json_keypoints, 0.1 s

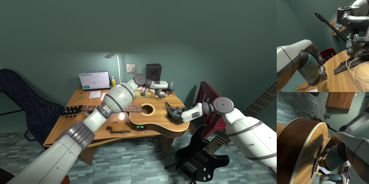R 627 -278 115, 77 43 -46, -55 83 -15, 2, tips 21 41 153, 24 73 154, 8 55 92. L 758 -275 132, 1 -51 -86, -1 86 -51, 4, tips 24 -40 133, 27 -76 135, 9 -54 93. Base. Head -6 40. Camera 225 -9 637, 76 -8 -64, -10 -99 0
{"right": {"points": [533.5, -330.1, 170.6, 632.7, -287.5, 116.9, 620.4, -269.0, 113.6], "thumb": [21.3, 41.2, 153.4], "index": [24.3, 72.8, 154.1], "middle": [8.4, 55.2, 91.7]}, "left": {"points": [757.3, -213.3, 235.6, 758.3, -264.2, 126.3, 758.5, -284.9, 138.6], "thumb": [23.8, -40.4, 133.4], "index": [26.6, -75.6, 135.1], "middle": [8.9, -54.2, 92.6]}, "base": [0.0, 0.0, 0.000], "head": [-0.100, 0.700]}

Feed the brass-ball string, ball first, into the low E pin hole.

{"right": {"points": [518.7, -337.6, 182.7, 618.5, -296.0, 129.0, 604.9, -275.6, 125.4], "thumb": [21.4, 40.4, 153.6], "index": [23.6, 77.8, 154.8], "middle": [8.4, 55.4, 92.3]}, "left": {"points": [757.3, -213.1, 235.6, 758.3, -264.0, 126.3, 758.5, -284.8, 138.6], "thumb": [23.9, -39.9, 132.7], "middle": [8.9, -54.3, 92.8]}, "base": [0.0, 0.1, 0.000], "head": [-0.101, 0.700]}
